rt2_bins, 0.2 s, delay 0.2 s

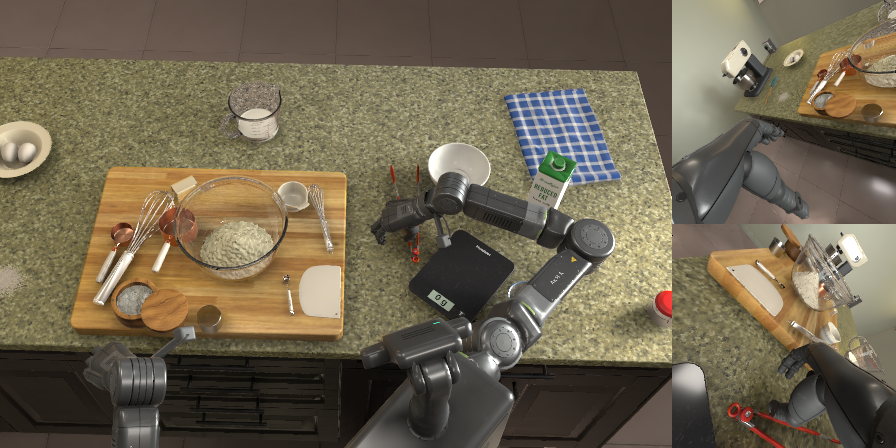R 381 -383 963, 9 -10 -99, 74 68 0, 41, tips 15 19 124, 24 75 125, 6 75 125, -10 41 66, -21 39 60. L 440 291 1222, 0 0 -100, -100 0 0, 96, tips 15 12 123, 21 -106 124, 4 -106 125, -13 -107 122, -28 -104 102. Camera -144 414 2430, 37 -41 -83, -74 -67 0

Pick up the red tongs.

0 127 116 127 127 128 130 147 128 128 128 128 128 128 128 128 128 128 128 128 128 128 128 128 128 128 128 128 128 0 128 128 128 128 128 128 128 128 128 128 128 128 128 128 128
